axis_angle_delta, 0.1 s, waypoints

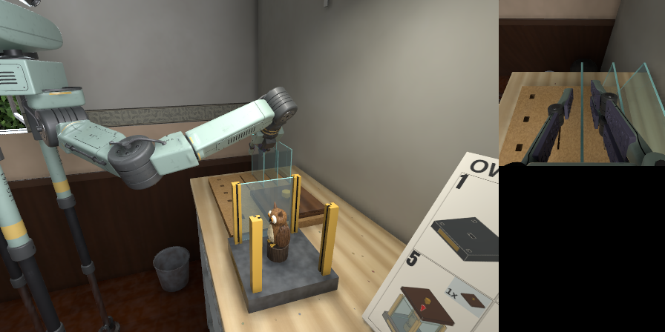R 798 -53 130, -4 73 -68, 100 6 0, 26. Base. Camera 583 -835 378, 22 91 -35, 97 -24 -1

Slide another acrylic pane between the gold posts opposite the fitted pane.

position: -0.1 0.1 -0.8; rotation: -0.78 -0.53 -0.32 0.1; gripper: 0.0
base: 0.0 0.0 0.0
